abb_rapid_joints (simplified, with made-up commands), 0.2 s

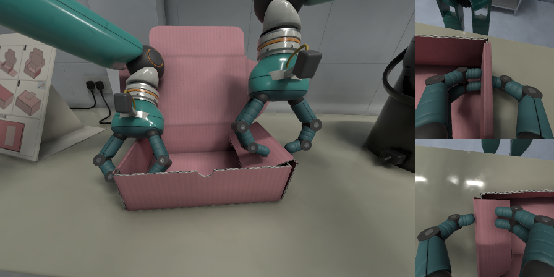R joints 98 43 -95 85 118 -84 -39, 415 -110 73, -36 -3 -93, -8 100 0, 32, tips 0 -25 129, 12 24 130, -12 24 131. L joints 92 34 -103 64 133 -95 -47, 393 126 23, -67 1 -74, -3 100 4, 4, tips 0 10 127, 12 -11 130, -12 -11 130. Torso joints 488. Base. Head 0 27. Camera 199 0 214, 89 0 -46, 0 -100 0
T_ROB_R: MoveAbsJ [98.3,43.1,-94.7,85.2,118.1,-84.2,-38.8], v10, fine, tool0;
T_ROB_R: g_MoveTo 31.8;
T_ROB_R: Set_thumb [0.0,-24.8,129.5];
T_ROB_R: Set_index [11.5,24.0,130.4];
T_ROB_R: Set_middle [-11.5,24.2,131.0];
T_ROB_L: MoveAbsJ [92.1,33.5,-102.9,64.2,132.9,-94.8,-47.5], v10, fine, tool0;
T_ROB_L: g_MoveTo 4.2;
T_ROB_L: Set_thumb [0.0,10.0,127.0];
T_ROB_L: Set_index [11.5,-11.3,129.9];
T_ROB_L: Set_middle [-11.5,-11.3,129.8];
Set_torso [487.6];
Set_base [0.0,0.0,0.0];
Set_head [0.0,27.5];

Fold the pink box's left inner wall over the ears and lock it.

T_ROB_R: MoveAbsJ [102.7,48.2,-92.7,100.9,111.1,-74.6,-27.2], v400, fine, tool0;
T_ROB_R: g_MoveTo 25.0;
T_ROB_R: Set_thumb [0.0,-19.4,127.0];
T_ROB_R: Set_index [11.5,19.5,128.9];
T_ROB_R: Set_middle [-11.5,19.2,128.5];
T_ROB_L: MoveAbsJ [91.0,32.9,-102.8,62.3,133.7,-96.1,-48.5], v40, fine, tool0;
T_ROB_L: g_MoveTo 0.0;
T_ROB_L: Set_thumb [0.0,-5.0,117.0];
T_ROB_L: Set_index [11.5,2.2,121.4];
T_ROB_L: Set_middle [-11.5,0.7,123.8];
Set_base [0.1,0.0,0.0];
